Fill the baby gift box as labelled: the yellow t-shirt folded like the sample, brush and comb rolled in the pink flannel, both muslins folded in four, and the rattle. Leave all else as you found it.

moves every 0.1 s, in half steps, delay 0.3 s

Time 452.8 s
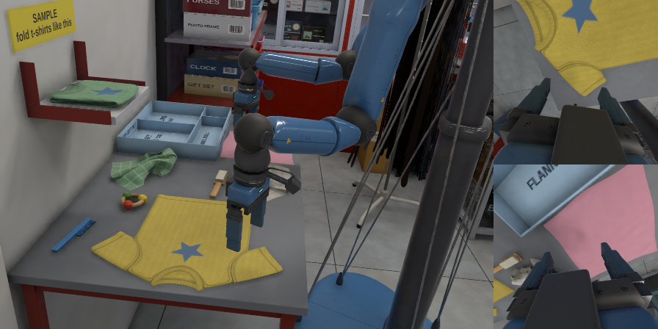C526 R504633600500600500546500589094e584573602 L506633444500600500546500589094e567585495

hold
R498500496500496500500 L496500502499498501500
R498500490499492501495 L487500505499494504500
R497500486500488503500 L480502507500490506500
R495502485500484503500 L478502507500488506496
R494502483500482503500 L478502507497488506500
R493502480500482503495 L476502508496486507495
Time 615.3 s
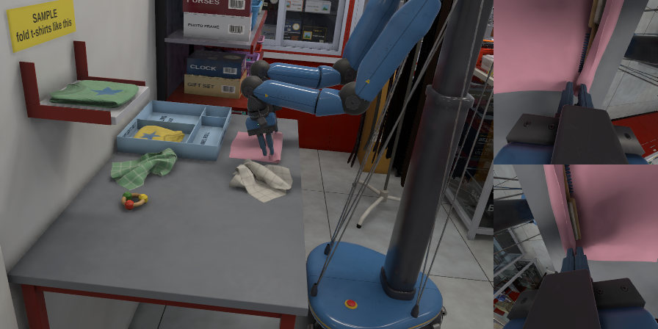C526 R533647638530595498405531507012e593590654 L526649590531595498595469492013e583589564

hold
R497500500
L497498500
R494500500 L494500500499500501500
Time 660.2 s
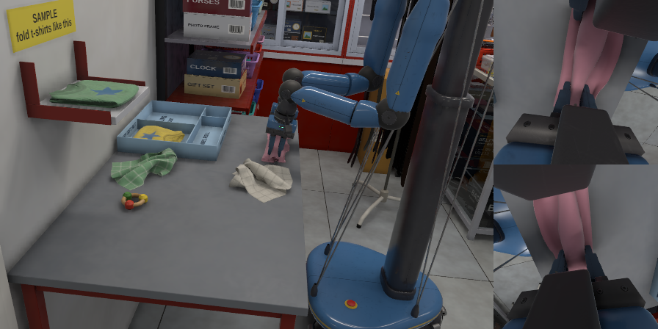C526 R535653628484599493401485508036e619596658 L531653598487599510599514492022e610596556

R500482500 L497482500
R500480500 L497480500500498500505
R500480500 L497478500
R497476500 L494476500
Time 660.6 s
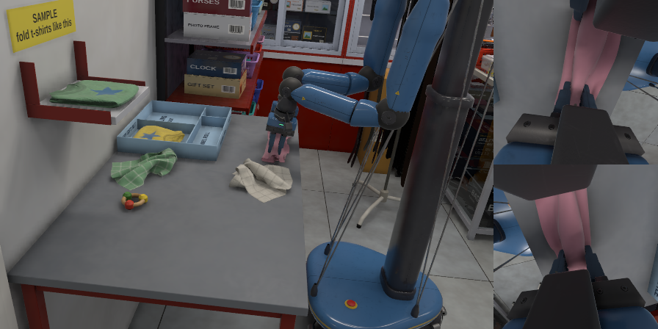C526 R534650628485599493401485508036e619596658 L531651598487599510599514492022e609596556

R493472499 L489472501500498503500
R487468499500498500500 L483466501
R482464499500498503500 L479462500500500503500
R477460498 L473460500500498506500
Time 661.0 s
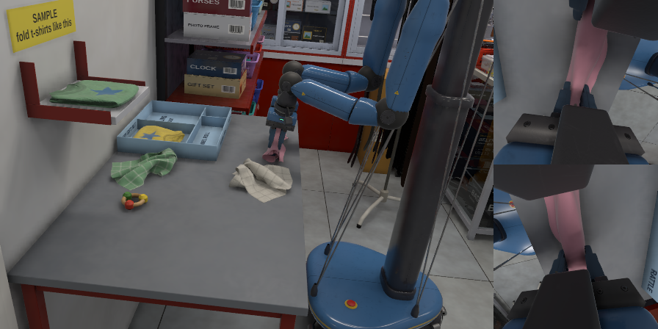C526 R534645628484599492401485508035e618596658 L530646598487599510599514492021e609596556

R476460497500498503500 L470460500500498506500
R474460498502498504500 L469460499499498504500
R474460498502498504500 L469460499500498506500
R476464497500498503500 L472462499
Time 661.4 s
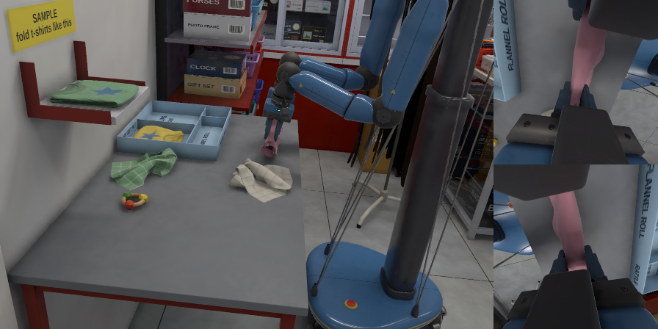C526 R528636627482598493402483508035e613595657 L525637598484598510598517492021e605595558

R479468497500498503500 L474466498502498504500
R483472498500498503500 L479472500
R487480499 L483478501500498503500
R494488500 L490488499
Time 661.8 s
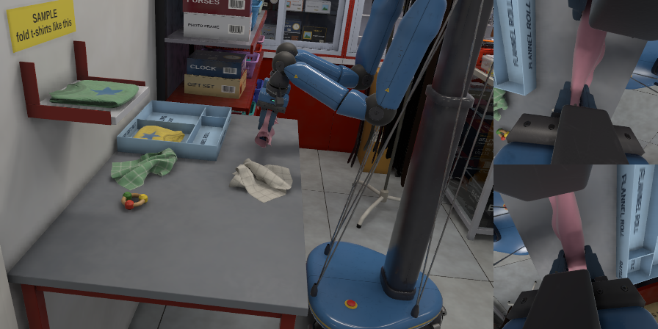C526 R523629627479598493402480508035e608594655 L519629598481598511598520492021e600594560

hold
hold
L497498500499498501500
hold
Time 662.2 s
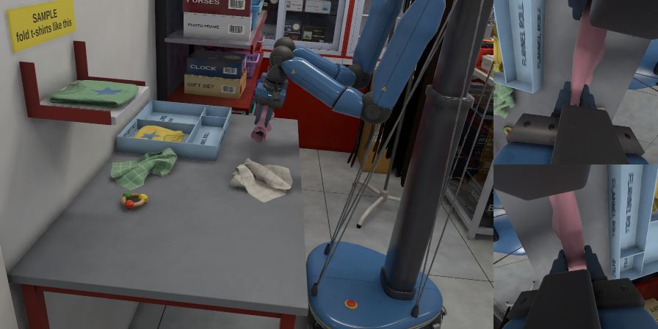C526 R521626627478597493403479508035e606594654 L517626597481598511598520492021e598594561

R501500499
hold
hold
hold
B501500500
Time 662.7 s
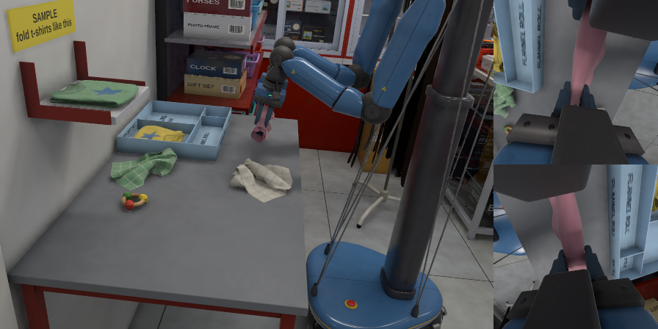C526 R521626627478597493403479508035e606594654 L517626597480598510598520492021e598594561

B502500500
R503500500 B504500500
L497498500 B505500500
B507500500
B508500500
B509500500
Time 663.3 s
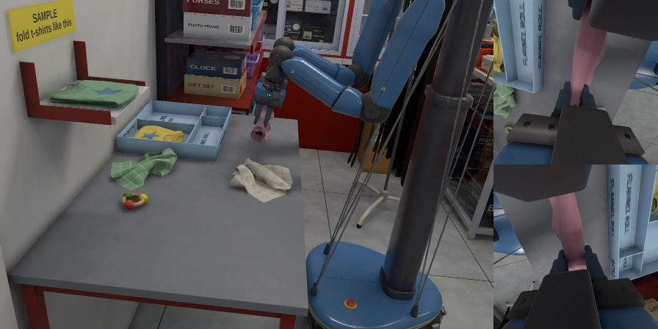C526 R520626627478597493403479508035e604594654 L516626598480597510598521492021e596594561

B509500500
B509500500
B510500500
B510500500
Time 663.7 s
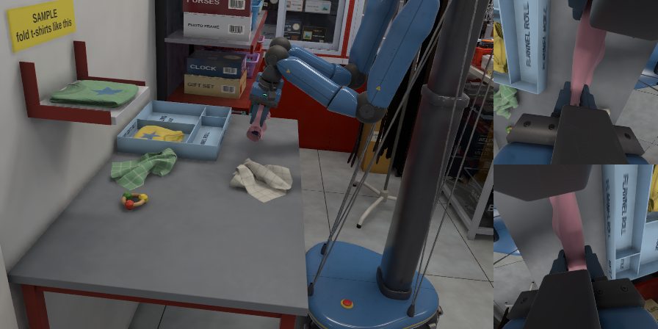C526 R516626628478597493403479508035e601594655 L513626598480598510598520492021e594594561

B510500500
B509500500
B508500500
B507500500
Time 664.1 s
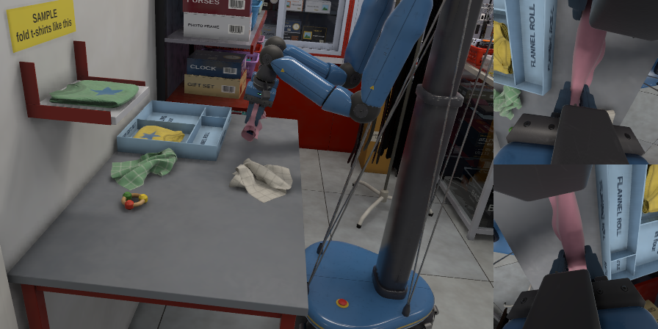C526 R512626628478597493403479508035e597594655 L508626598480598510598520492021e589594561

B506500500
B505500500
B503500500
hold
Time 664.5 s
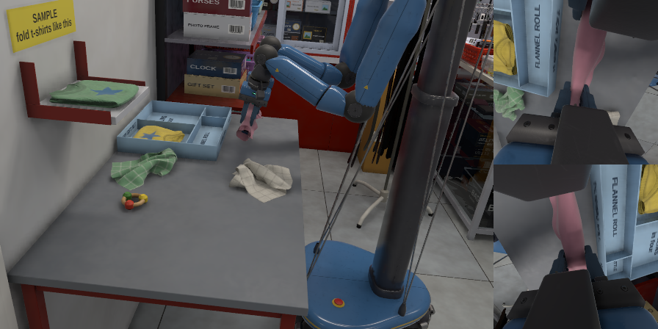C526 R508626628478597493403479508035e593594655 L504626598480598510598520492021e586594562

B501500500
B503500500
B506500500
B508500500
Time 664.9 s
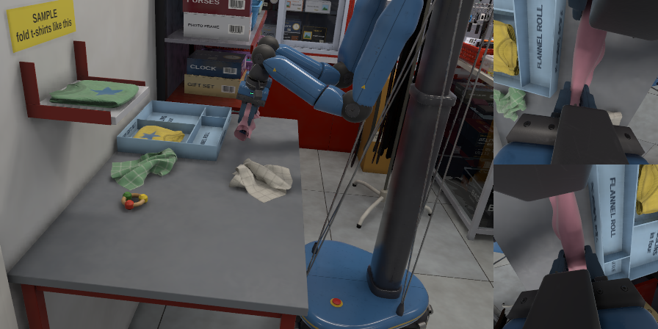C526 R507626628478597493403479508035e592594655 L503626599481598510598520492021e584594562

B508500500
B508500500
B506500500
hold
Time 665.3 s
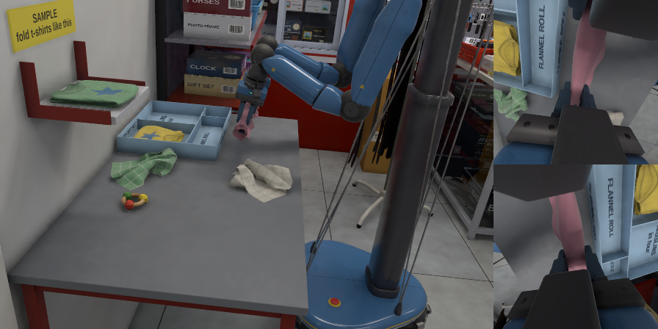C526 R505626628478597493403479508035e590594656 L501626599480597510598521492021e582594562

hold
R503498500500500500500 L503498500500500500500
hold
R500500500500498500505 L497500500500498500505
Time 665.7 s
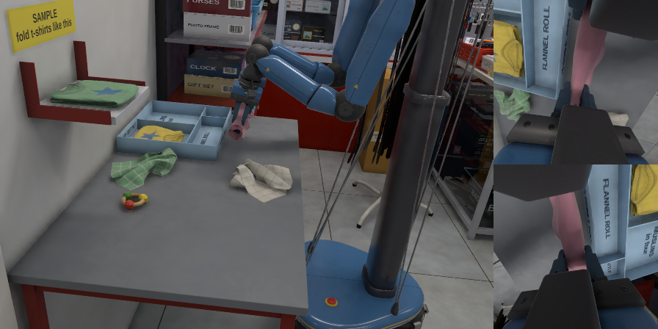C526 R502626629479597493403479508035e587594656 L498627599481598510598520492021e579594562

L497500500
hold
R492498500 L489496501500500503500
R477498501500500503500 L472496501
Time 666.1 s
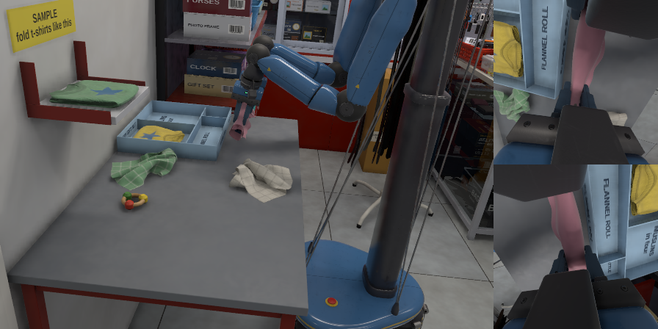C526 R502626629478597493403479508035e587594656 L499626599481598510598520492021e580594562

R463498502 L458498502500498503500
R452498502500498503500 L449498502500498506500
R448500501500498506500 L443496503502498507500
R448500501500498506500 L443496503502498507500
